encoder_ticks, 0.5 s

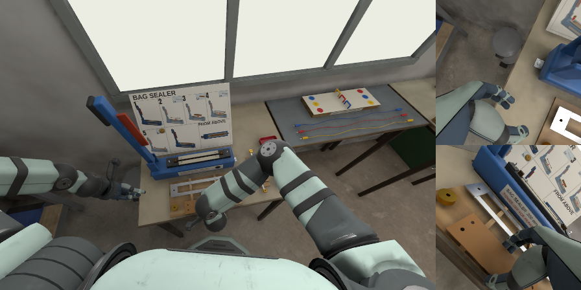R joints 75 -14 52 104 68 59 19, 312 67 22, 0 5 -100, 97 25 1, 47, tips 13 6 105, 20 66 106, 5 66 105, -8 35 51. L joints 136 63 -11 124 16 6 34, 316 317 94, 10 -76 -64, -11 -65 75, 39, tips 13 -13 104, 20 -65 105, 5 -65 105, -8 -34 56. Torso joints 837. Base. Head 4 57. Camera 124 8 757, 54 4 -84, 7 -100 0
2903,1893,2635,3230,2825,2722,2264,47,13,6,105,20,66,106,5,66,105,-8,35,51,3596,2768,1921,3461,2228,2114,2434,39,13,-13,104,20,-65,105,5,-65,105,-8,-34,56,837,0,0,2048,2093,2696

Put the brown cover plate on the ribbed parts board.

2904,1894,2633,3230,2822,2722,2263,47,13,5,105,20,67,106,5,67,105,-8,34,51,3537,2657,2021,3500,2286,2178,2470,48,13,-8,104,20,-71,105,5,-71,105,-8,-34,56,837,0,0,2048,2093,2696
